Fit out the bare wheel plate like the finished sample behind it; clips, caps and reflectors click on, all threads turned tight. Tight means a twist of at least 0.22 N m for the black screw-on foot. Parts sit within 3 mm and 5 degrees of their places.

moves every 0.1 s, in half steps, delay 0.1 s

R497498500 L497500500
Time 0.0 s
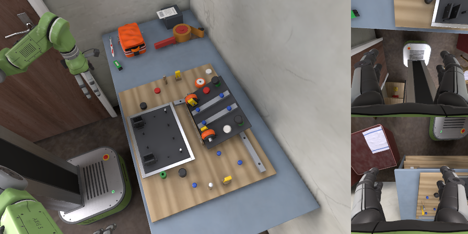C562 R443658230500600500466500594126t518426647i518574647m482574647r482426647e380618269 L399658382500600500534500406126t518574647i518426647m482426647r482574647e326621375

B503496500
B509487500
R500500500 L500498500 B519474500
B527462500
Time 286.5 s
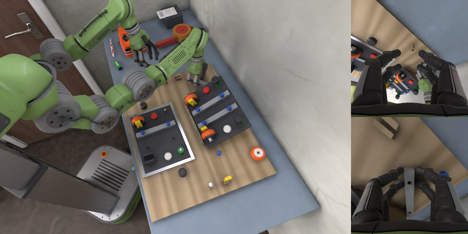C562 R511706414500600500554500584021t518483647i518520647m482519647r482482646e453645362 L457672419526595484552500585037t518526646i518474647m482474647r482526647e374631393

Rt500502500i500494500m500499500r500504500
R496502498500500500500i500497499m500498499r500501499
Rt500513494i500480492m500480492r500518492
Rt500525487i500465481m500464480r500534481
R496498498t500533480i500456471m500456470r500543471
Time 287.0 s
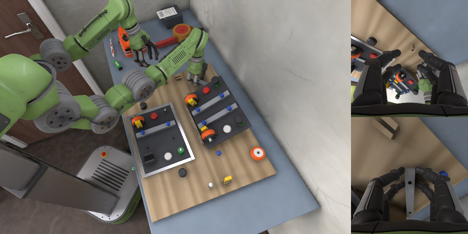C562 R511706414500600500554500584017t518485646i518517646m482517646r482484646e453645362 L457672419526595484552500585037t518526646i518474647m482474647r482526647e374631393

R497490500t500531481m500457471r500542472
R497480500i500457472r500541473
R497468500t500530482
R496464498
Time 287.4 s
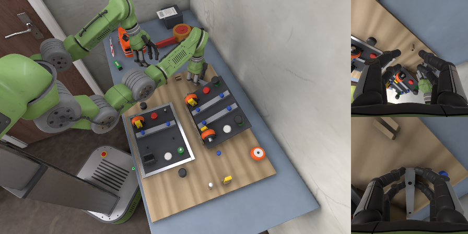C562 R511705414500600500554500584015t519486645i518517646m482516646r482485645e453644362 L457672419526595484552500585037t518526646i518474647m482474647r482526647e374631393

R496474498
hold
hold
R499498498
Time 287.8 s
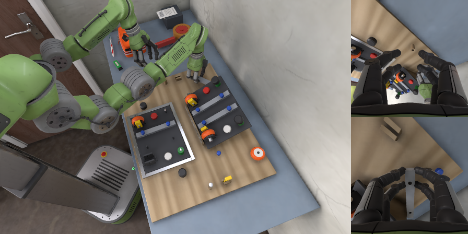C562 R511700414500600500554500584015t519486645i518517646m482516646r482485645e453642362 L457672419526595484552500585037t518526646i518474647m482474647r482526647e374631393

hold
hold
hold
R499498498
hold
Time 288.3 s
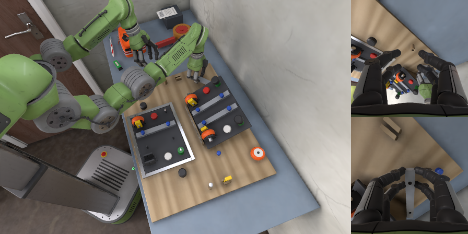C562 R511700414500600500554500584015t519486645i518517646m482516646r482485645e453642362 L457672419526595484552500585037t518526646i518474647m482474647r482526647e374631393

hold
hold
R512480505505512506500
R527464514510522512500
R540450516513530515500
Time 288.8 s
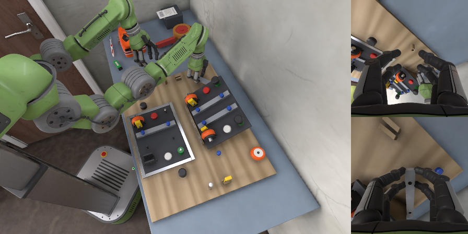C562 R513698415497600502558500581015t519486645i518517646m482516646r482485645e457637363 L457672419526595484552500585037t518526646i518474647m482474647r482526647e374631393

R541450515516532516500
R547444510518536516500
R551442505521538516500
R560444497525544518500
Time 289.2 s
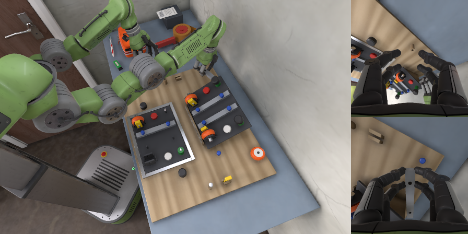C562 R521690418488598513573499568015t519486645i518517646m482516646r482485645e465628363 L457672419526595484552500585037t518526646i518474647m482474647r482526647e374631393

R565452490530552517500
R566462482529554513500
R562470474528554508500
R554478474522552505500
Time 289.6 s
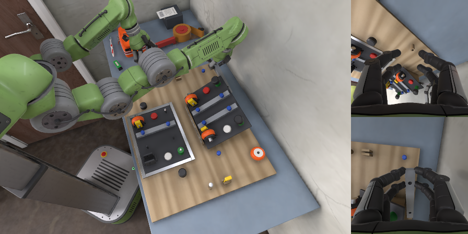C562 R534680418486592536592499539015t519486645i518517646m482516646r482485645e475620357 L457672419526595484552500585037t518526646i518474647m482474647r482526647e374631393

R545486476518552503500
R539490478513554500500
R538494474510558499500
R540494464509564498500
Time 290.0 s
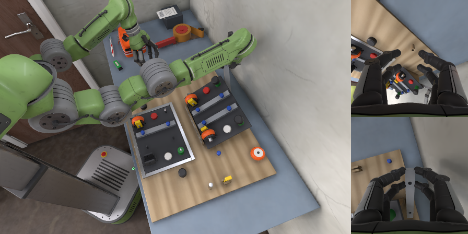C562 R545677413500586551600499502015t519486645i518517646m482516646r482485645e474624350 L457672419526595484552500585037t518526646i518474647m482474647r482526647e374631393

R541496453507570496500
R536498444506574495500
R531500440503574497500
R522512440495572504500
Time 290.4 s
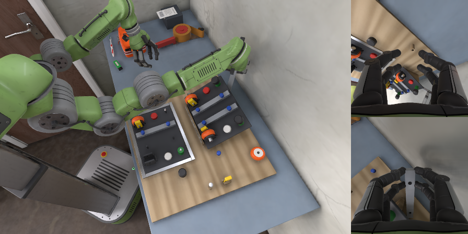C562 R555676404526583549590499456015t519486645i518517646m482516646r482485645e467631344 L457672419526595484552500585037t518526646i518474647m482474647r482526647e374631393

R515528440486570514500
R505548444476560525500
R498560447473550536500
R489566449475544539500
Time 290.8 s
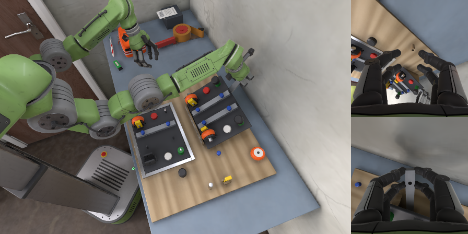C562 R559682391537589527559500419015t519486645i518517646m482516646r482485645e464631344 L457672419526595484552500585037t518526646i518474647m482474647r482526647e374631393

R486564452481540537500
R483556470486526527500
R484544490491512520500
R487524500496504511500
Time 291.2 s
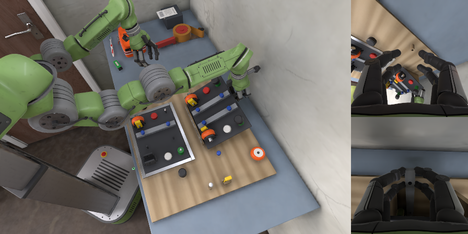C562 R556697382516599506535500406015t519486645i518517646m482516646r482485645e476626349 L457672419526595484552500585037t518526646i518474647m482474647r482526647e374631393

R493506501
R494498499
hold
hold
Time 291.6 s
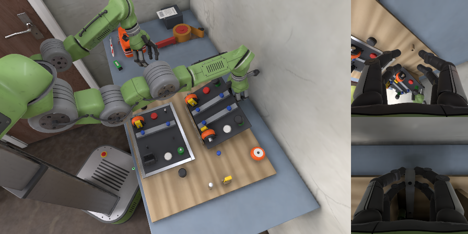C562 R555700382513599505534500406015t519486645i518517646m482516646r482485645e477625349 L457672419526595484552500585037t518526646i518474647m482474647r482526647e374631393

hold
R494498505498500501500
R492496509
R492494509
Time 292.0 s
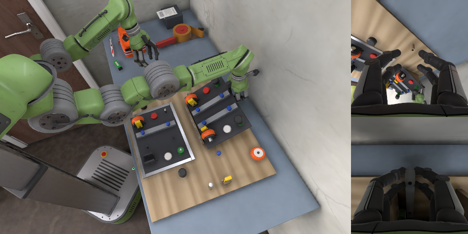C562 R555700383512599504534500406015t519486645i518517646m482516646r482485645e477625350 L457672419526595484552500585037t518526646i518474647m482474647r482526647e374631393

R494494505500500497500
R500486503504500492500
R504478502505500488500t500529483i500457471m500456470
R507474502506500485500
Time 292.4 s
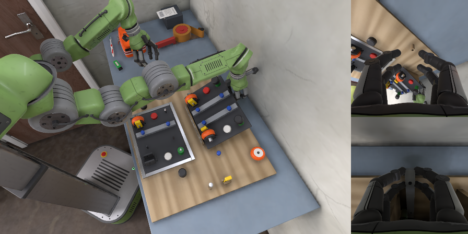C562 R556698385516599505534500406015t518486645i518517646m482517646r482486645e476626350 L457672419526595484552500585037t518526646i518474647m482474647r482526647e374631393

R507476502506500485500
R507482499504500489500
R507486496504502492500
R505490491
